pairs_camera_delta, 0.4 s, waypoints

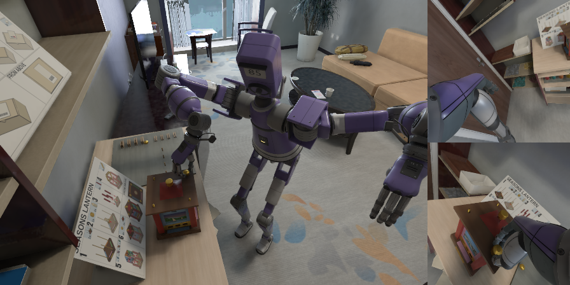R -113 120 939, 8 76 65, -80 43 -41, 18, tips 13 30 124, 24 62 126, 6 63 125, -10 40 61. L 448 156 609, 4 78 63, 66 -49 57, 96, tips 15 12 123, 21 -106 124, 4 -106 125, -13 -107 122. Base. Camera 893, -4 -77 -63

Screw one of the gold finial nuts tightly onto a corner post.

R: position x=+0 y=+0 z=+0 rotation rx=+1.6 ry=+25.5 rz=+20.9 grip=-17 thumb thumb_x=+7 thumb_y=+24 thumb_z=-9 index index_x=-2 index_y=-12 index_z=-4 middle middle_x=-1 middle_y=-8 middle_z=-3 ring ring_x=+0 ring_y=+1 ring_z=-3 | L: position x=+0 y=+0 z=+0 | base forward=+0 left=+0 turn_left=+0.0
